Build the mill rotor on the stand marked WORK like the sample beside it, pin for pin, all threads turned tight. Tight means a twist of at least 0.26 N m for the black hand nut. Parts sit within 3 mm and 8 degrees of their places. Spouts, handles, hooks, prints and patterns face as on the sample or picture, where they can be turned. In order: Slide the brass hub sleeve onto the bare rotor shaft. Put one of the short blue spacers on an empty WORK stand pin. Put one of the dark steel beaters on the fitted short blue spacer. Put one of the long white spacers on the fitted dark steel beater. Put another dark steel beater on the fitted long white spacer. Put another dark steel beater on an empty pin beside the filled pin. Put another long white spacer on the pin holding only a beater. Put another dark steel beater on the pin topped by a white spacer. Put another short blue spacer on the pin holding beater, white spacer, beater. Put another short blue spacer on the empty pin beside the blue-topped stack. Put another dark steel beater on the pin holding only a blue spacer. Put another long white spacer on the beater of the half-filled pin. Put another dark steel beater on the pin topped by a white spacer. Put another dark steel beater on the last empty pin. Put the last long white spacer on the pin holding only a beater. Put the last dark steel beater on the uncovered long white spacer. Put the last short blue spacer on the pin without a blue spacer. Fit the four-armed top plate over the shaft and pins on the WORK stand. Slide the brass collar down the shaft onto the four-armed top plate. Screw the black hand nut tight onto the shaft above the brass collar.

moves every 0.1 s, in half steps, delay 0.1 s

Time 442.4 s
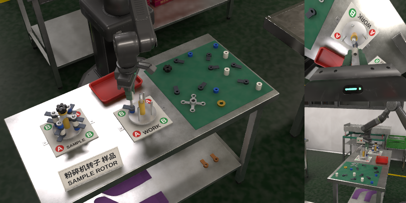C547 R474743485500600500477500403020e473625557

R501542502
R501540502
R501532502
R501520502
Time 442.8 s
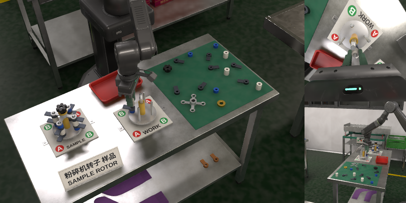C547 R474752485500600500477500403020e474630553

R501510502
hold
hold
hold
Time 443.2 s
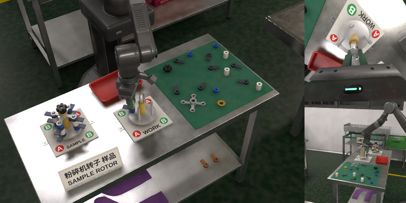C547 R474753485500600500477500403020e474631552

R501498502499500498517
hold
R501498502500500500500
hold
hold
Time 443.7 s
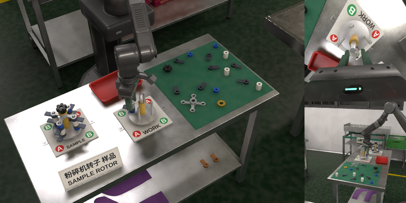C547 R474753485500600500477500403037e474631552

hold
R499488503
R499472503
R501446502
R501418502
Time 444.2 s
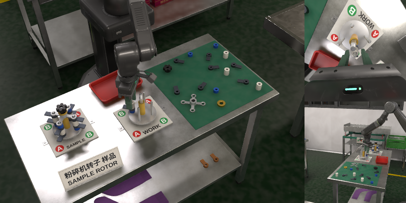C547 R474749485500600500477500403037e473627555

R513408508
R538422517
R566448526
R591472536
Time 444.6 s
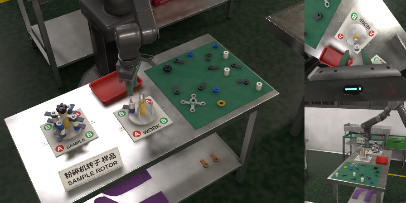C547 R479732487500600500477500403037e475619564

R605492542
R610506542
R608514543500502500500
R606518544
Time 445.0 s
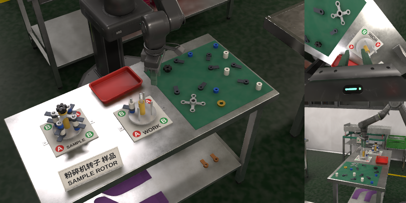C547 R503731496500600500477500403037e486618570

R606522544
R606524544
R605526542500502500500
R605530540
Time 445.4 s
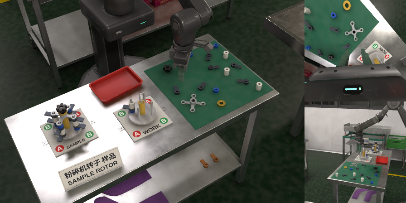C547 R527736505499600500476500403037e499622573

R603530541499502498500
R601532541
R603534541
R603536541
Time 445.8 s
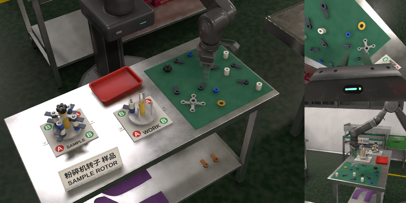C547 R550743514499600500475500403037e513629576

R601536541
R599538540499502498500
R596542539
R593542536
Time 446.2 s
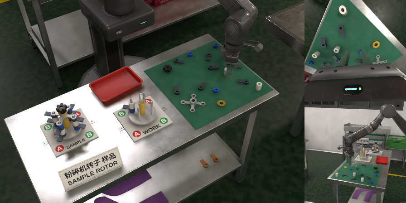C547 R573752523500600500474500403037e527640580

R574538529
R547530520
R522518509
R505506502502502499500
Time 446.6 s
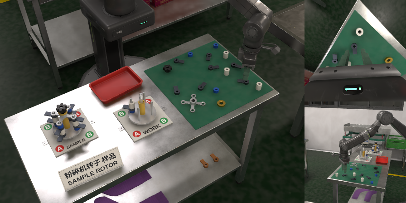C547 R588761529500600500474500403037e534648582

hold
hold
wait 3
R496498499
hold
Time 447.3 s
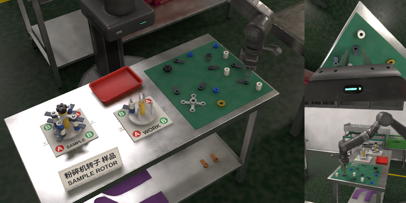C547 R588761528500600500473500404037e534649582

hold
hold
R497510499
R497522499
R498528501
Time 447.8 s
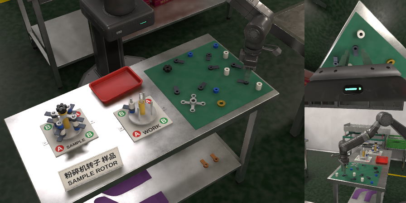C547 R588763528500600500473500404037e535650581

R498526501
R498520501
R498514501
hold
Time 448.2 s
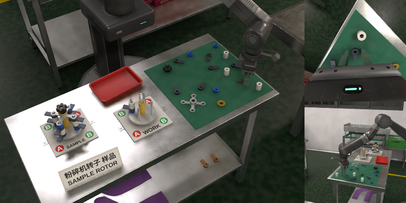C547 R588769528500600500473500404037e536653580

hold
hold
R498498501500500500480
hold
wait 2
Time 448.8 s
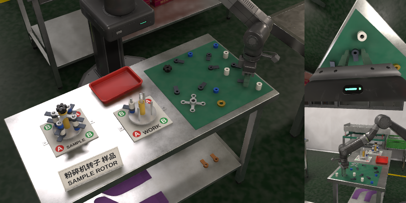C547 R588769528500600500473500404037e536654580

hold
hold
R496488499
R491472499497500499493
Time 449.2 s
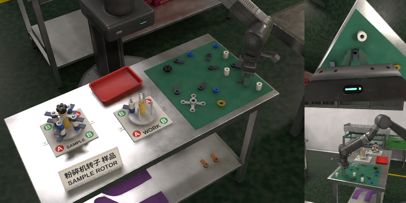C547 R588768528500600500473500404023e536653580

R471454491497500499504
R442440478500500500500
R415434468
R403438464
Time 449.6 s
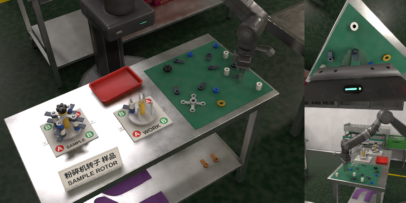C547 R576756524500600500473500404023e527641579

R398444461500498500500
R396448462
R394450463
R393452461
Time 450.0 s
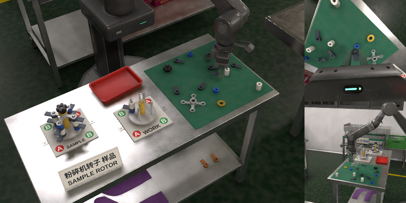C547 R553745515501600500474500403023e513629576

R393456461501498502500
R393458461
R391460460500498500500
R391462460
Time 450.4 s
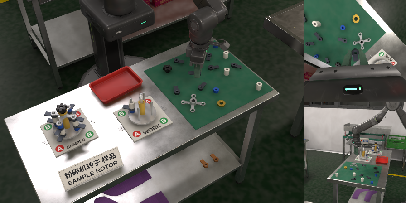C547 R529736506500600500475500403023e498621573

R391466460
R389470460
R389474460501498502500
R388480458
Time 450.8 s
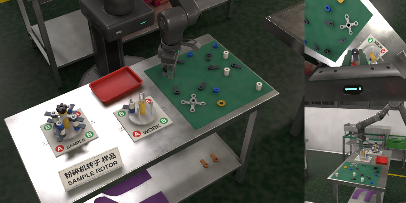C547 R504729497500600500476500403023e485617570

R388488458
R388498458498498501500
R400520463
R421548472
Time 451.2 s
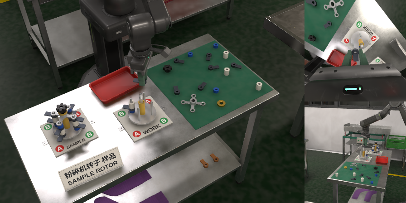C547 R480730487500600500477500403023e474619564

R450558484
R478550493
R496532501
hold
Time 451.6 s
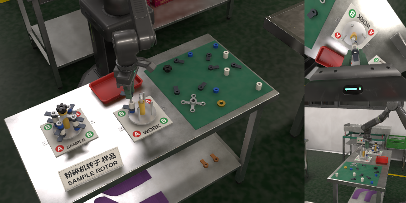C547 R473741485500600500477500403023e472624557

hold
hold
R501498502
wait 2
R501498504
R503498503
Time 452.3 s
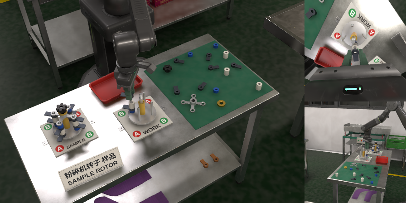C547 R473741485500600500477500403023e472624557

hold
R501498502
hold
R499500503
R501506502
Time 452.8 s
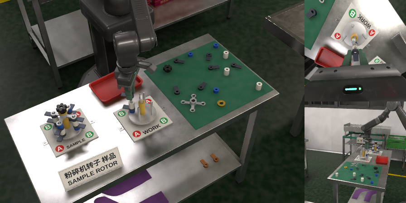C547 R474741485500600500477500403023e472624557

R501514502
R501518502500502500500
R499518503
R499518503
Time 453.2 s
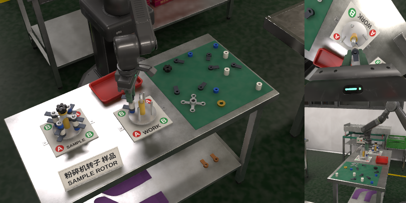C547 R474745485500600500476500403023e473626555

R501518502
R501514502
R501508502
hold
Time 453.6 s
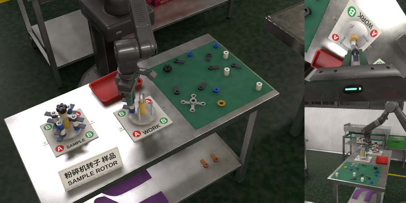C547 R474749485500600500476500403023e473628554

hold
R501500502500500500515
hold
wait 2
R501494502
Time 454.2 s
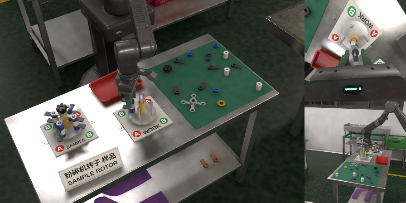C547 R474749485500600500476500403038e473628554

R501480502
R501460504
R508434510500496500500
R518418521500492500500
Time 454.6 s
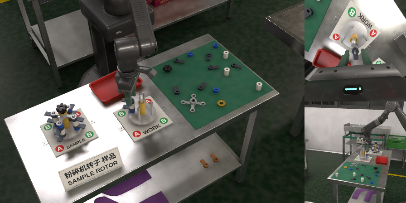C547 R474741486500600500477500403038e473624558

R542430547500486500500
R565452571500478500500
R576478584500470500500
R579496587500464500500
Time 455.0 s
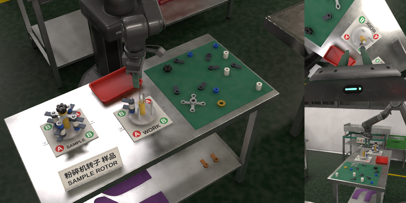C547 R485730497500600500490500400038e477614571

R579508589500460500500
R579514587500456500500
R578520585502454499500
R578524585501454497500
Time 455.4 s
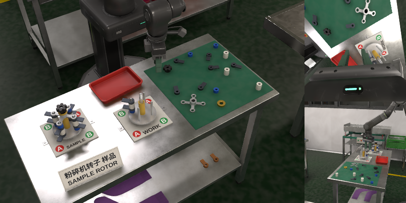C547 R503732516499600499523500403038e485610582

R576530586501452497500
R576532586500450500500
R576534584500450500500
R576534584502450499500
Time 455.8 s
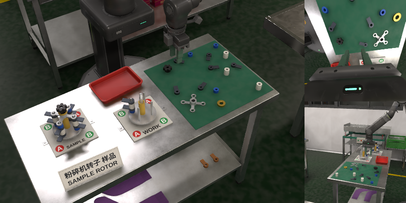C547 R520739535500600499557500418038e495610589

R575536582502452499500
R573540583501454497500
R572542581499456498500
R572542579500458500500
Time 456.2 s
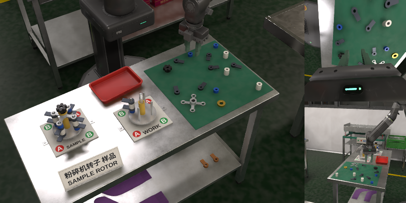C547 R537748553500600500583500444038e508614596

R569544576502460499500
R562546569501466497500
R543538551501472497500
R525526529502476499500
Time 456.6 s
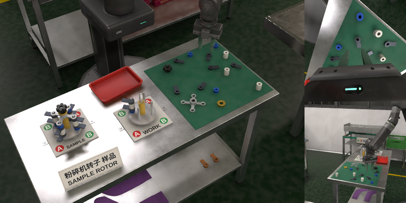C547 R553759570500600500596500473038e520620602

R510512511499486498500
R501502502499496498500
R496498501
hold
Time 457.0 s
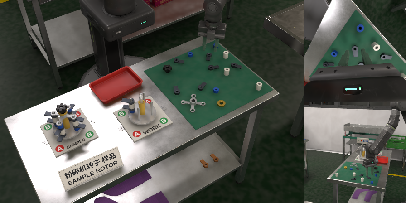C547 R554761572500600500598500479038e522622603

hold
hold
R497498499
R495498498
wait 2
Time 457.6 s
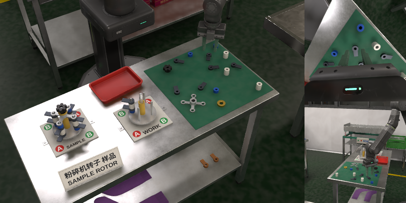C547 R554761571500600500598500479038e522621603

hold
R498510501
R498522501
R498528501
R498526501
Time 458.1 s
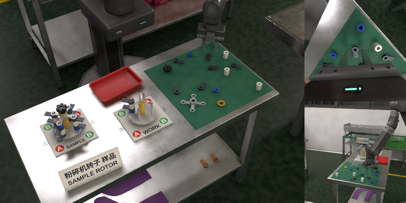C547 R554766571500600500598500479038e525624602

R498520501
R498514501
R498506501
hold
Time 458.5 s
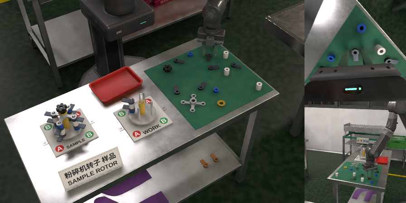C547 R554769571500600500598500479038e527627601

hold
R498498501500500500479
hold
hold
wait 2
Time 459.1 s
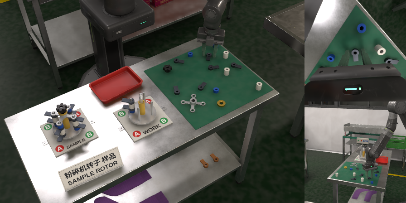C547 R554769571500600500598500479023e527627601

hold
R496488499
R492472494500500500493
R479454476500500500504
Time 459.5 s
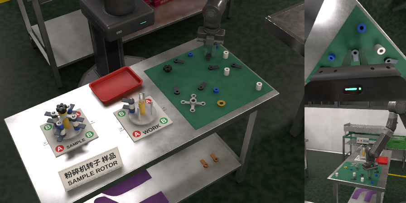C547 R553766571500600500598500479023e525625601

R459442449
R443438427
R436442414
R433446409
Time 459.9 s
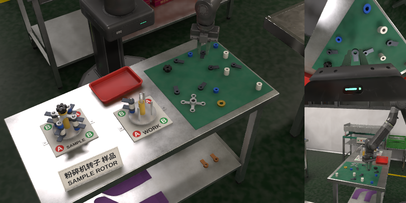C547 R542754556500600501598500479023e512617595

R431450410
R429454410498502501500
R430456408
R429458406
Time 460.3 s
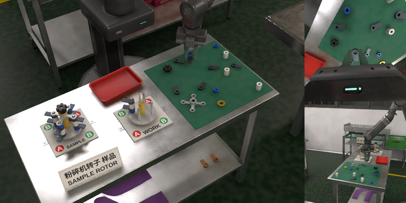C547 R527743535500600500598500478023e499613587

R429460406
R427462407
R427464407500502500500
R429468406
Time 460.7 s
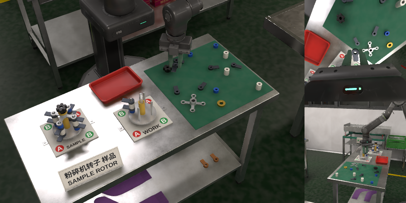C547 R509734511501600501597500477023e489613578

R429470404
R427474405
R427478405
R427486405
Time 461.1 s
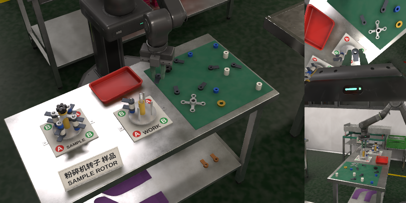C547 R495729492500600501597500477023e481618567

R427494405
R438514420498502501500
R460542446
R480554473
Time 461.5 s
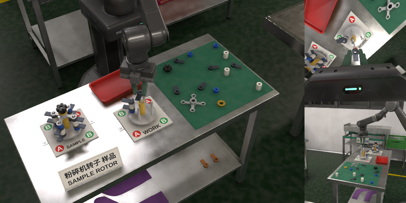C547 R481733474500600501597500476023e476628554

R494550494
R499532503
R501512504
hold
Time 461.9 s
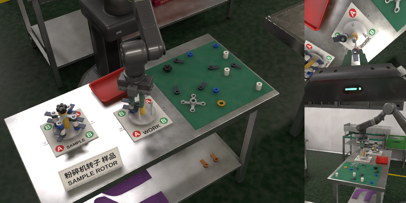C547 R480741473500600500597500476023e476632551

hold
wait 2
R503498503
hold
R501498504
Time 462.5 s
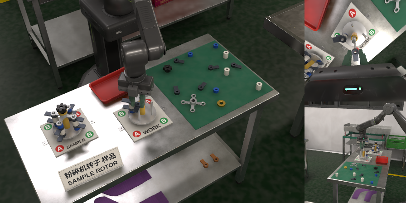C547 R481741473500600500597500476023e476632551

hold
hold
R501506502
R501514502500498500500
R501518502
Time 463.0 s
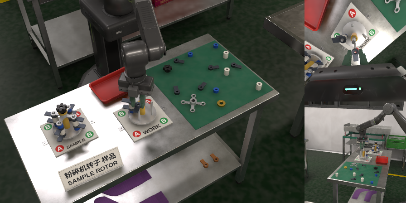C547 R481743473500600500597500477023e476633551

R499520503
R499530503
R501542502
R501550502
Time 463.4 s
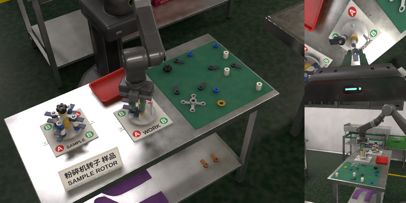C547 R481750473500600500597500477023e477637548

R501552502
R499542503
R499528503
R501516502
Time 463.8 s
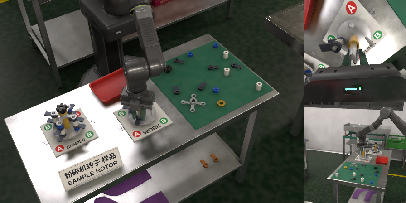C547 R481760473500600500597500477023e478642545

R501508502
R501502502
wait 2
R501500502500500500513
hold
